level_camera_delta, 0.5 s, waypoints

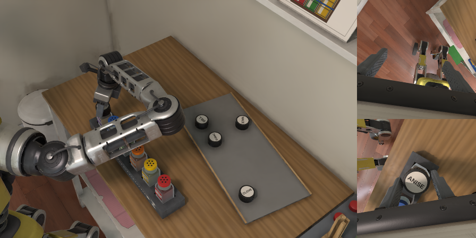R -256 1032 995, -26 96 6, 21 -1 98, 57. L -662 804 1087, 0 100 0, 95 0 -31, 110. Base. Camera 1973, 0 74 67, 100 0 0

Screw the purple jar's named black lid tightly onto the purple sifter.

R501501499507380479500 L500500500500500500500 B499500500
